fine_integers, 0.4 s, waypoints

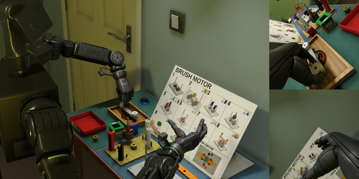R 505 -220 250, 42 89 16, 90 -43 1, 81, tips 13 -10 103, 18 89 104, 3 90 105, -11 90 102, -24 88 86. L 524 306 53, 0 0 -100, -3 100 0, 16, tips 13 -19 104, 13 -58 105, 5 -36 62, -8 -34 56, -18 -33 50. Base. Camera -98 -1059 884, 40 80 -45, 90 -45 0
50533,-22003,24970,-13777,-8773,-16330,8060,1252,-1035,10329,1775,8899,10427,330,8962,10528,-1055,8990,10218,-2364,8785,8576,52425,30589,5334,509,-31404,42,1575,1289,-1893,10411,1283,-5817,10498,530,-3640,6182,-800,-3355,5580,-1787,-3275,4972,0,0,0

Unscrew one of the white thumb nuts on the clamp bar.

50522,-22003,24976,-13790,-8779,-16321,8060,1252,-1034,10329,1776,8898,10428,330,8961,10529,-1056,8989,10218,-2364,8784,8576,52447,30567,5280,2293,-31334,-50,1050,1285,-2329,10323,1287,-5452,10402,527,-3643,6195,-800,-3355,5480,-1773,-3276,4977,2,11,-2
